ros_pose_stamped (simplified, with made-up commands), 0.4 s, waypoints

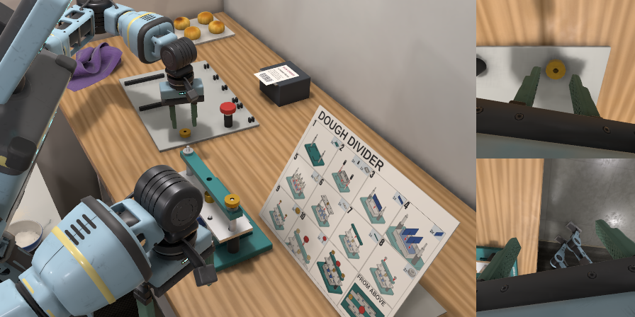R 468 -363 1058, 0 0 -100, -64 -77 0, 110. L 395 391 875, 0 0 -100, -98 -21 0, 43. Base. Camera 577 -953 1789, -2 79 -61, 100 2 -1
right_pose: {position: {x: 0.4683, y: -0.3627, z: 1.0581}, orientation: {x: 0.941, y: -0.340, z: 0.000, w: 0.001}}
right_gripper: {position: 0.1100}
left_pose: {position: {x: 0.3954, y: 0.3911, z: 0.8753}, orientation: {x: -0.778, y: 0.629, z: -0.001, w: 0.001}}
left_gripper: {position: 0.0431}
base: {forward: 0.0000, left: 0.0000, turn_left: 0.000}

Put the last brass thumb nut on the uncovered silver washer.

right_pose: {position: {x: 0.4683, y: -0.3626, z: 1.0583}, orientation: {x: 0.941, y: -0.340, z: 0.000, w: 0.001}}
left_pose: {position: {x: 0.3947, y: 0.3911, z: 0.8428}, orientation: {x: -0.777, y: 0.629, z: -0.001, w: 0.001}}
